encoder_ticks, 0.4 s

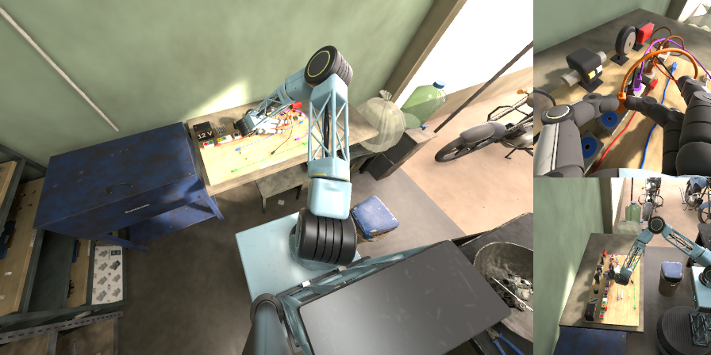R joints 29 66 44 106 54 -82 48, 832 -143 66, 51 -71 -49, -79 -61 5, 6, tips 0 -17 157, 30 94 176, 0 12 160, -30 94 176. Torso joints 555. Camera 4 181 851, 48 -17 -86, -33 -94 0
2373,2796,2551,3249,2667,1116,2592,6,0,-17,157,30,94,176,0,12,160,-30,94,176,555

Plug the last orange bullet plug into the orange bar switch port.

2373,2801,2547,3245,2663,1119,2594,0,0,-8,153,30,94,176,0,-2,152,-30,94,177,555
